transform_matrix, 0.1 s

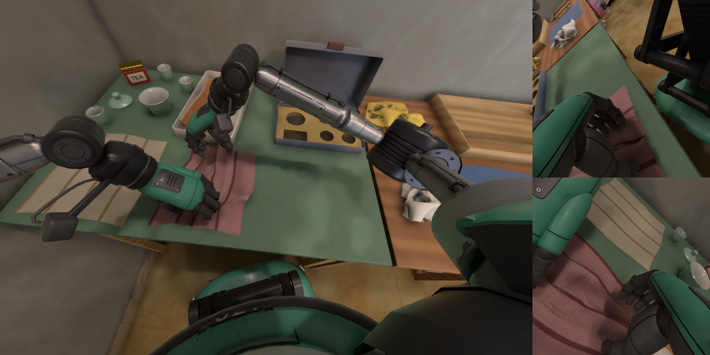R 482 14 49, -4 -12 -99, 31 94 -12, 60, tips 15 10 125, 21 84 126, 4 84 125, -13 83 122, -28 84 109. L 335 83 31, 2 7 -100, 34 94 8, 50, tips 15 -14 125, 21 -79 125, 4 -79 125, -13 -80 121, -28 -84 109. Base. Head -15 47. Camera 175 -20 421, 47 -18 -87, -25 -97 6
right matrix: -0.949 0.312 -0.042 0.482 0.314 0.942 -0.117 0.014 0.003 -0.124 -0.992 0.049; gripper: 0.060; thumb: 0.015 0.010 0.125; index: 0.021 0.084 0.126; middle: 0.004 0.084 0.125; ring: -0.013 0.083 0.122; little: -0.028 0.084 0.109
left matrix: -0.941 0.337 0.025 0.335 0.338 0.938 0.073 0.083 0.001 0.077 -0.997 0.031; gripper: 0.050; thumb: 0.015 -0.014 0.125; index: 0.021 -0.079 0.125; middle: 0.004 -0.079 0.125; ring: -0.013 -0.080 0.121; little: -0.028 -0.084 0.109
base: 0.000 0.000 0.000
head: -0.262 0.820

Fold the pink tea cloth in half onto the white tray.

right matrix: -0.949 0.311 -0.047 0.481 0.314 0.940 -0.133 0.009 0.003 -0.141 -0.990 0.049; gripper: 0.057; thumb: 0.015 0.011 0.125; ring: -0.013 0.085 0.122; little: -0.028 0.087 0.109
left matrix: -0.941 0.338 0.010 0.335 0.338 0.940 0.050 0.082 0.008 0.050 -0.999 0.033; index: 0.021 -0.078 0.125; middle: 0.004 -0.077 0.125; ring: -0.013 -0.078 0.121; little: -0.028 -0.081 0.109
